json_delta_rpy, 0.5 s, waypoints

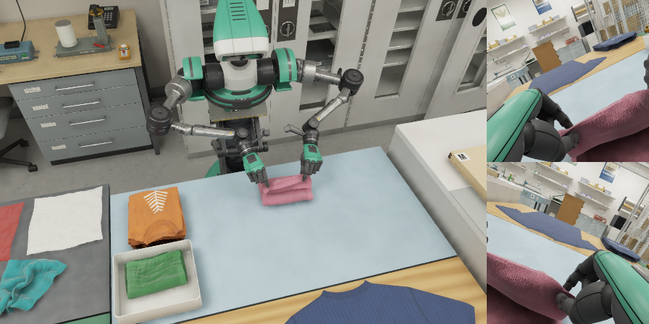R 554 28 881, 42 30 -85, 89 1 45, 0, tips 19 40 122, 16 59 124, 6 45 63, -10 43 56, -22 42 51. L 548 182 884, 43 -28 -85, -89 -1 -45, 0, tips 17 -39 123, 16 -57 125, 6 -45 62, -10 -43 56, -22 -42 51. Base. Camera 1577 -233 2077, -69 11 -71, 17 99 -1

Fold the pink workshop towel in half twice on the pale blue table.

{"right": {"position": {"x": -10.2, "y": -0.3, "z": -12.0}, "rotation": {"roll": 0.0, "pitch": -1.9, "yaw": 0.0}, "thumb": {"thumb_x": -1.5, "thumb_y": 12.3, "thumb_z": -4.9}, "index": {"index_x": 2.5, "index_y": -14.5, "index_z": -5.9}, "middle": {"middle_x": -0.1, "middle_y": -0.2, "middle_z": 0.8}, "ring": {"ring_x": -0.1, "ring_y": 0.2, "ring_z": -0.1}, "little": {"little_x": 0.4, "little_y": -0.2, "little_z": 0.3}}, "left": {"position": {"x": -10.2, "y": -0.3, "z": -12.0}, "rotation": {"roll": -0.1, "pitch": -1.9, "yaw": -0.1}, "thumb": {"thumb_x": 0.0, "thumb_y": -17.1, "thumb_z": -7.0}, "index": {"index_x": 3.0, "index_y": 17.9, "index_z": -8.3}, "middle": {"middle_x": 0.0, "middle_y": -0.1, "middle_z": 0.1}, "ring": {"ring_x": -0.5, "ring_y": 0.5, "ring_z": 0.6}, "little": {"little_x": 0.6, "little_y": 0.0, "little_z": 0.7}}, "base": {"forward": 0.4, "left": 0.0, "turn_left": 0.0}}
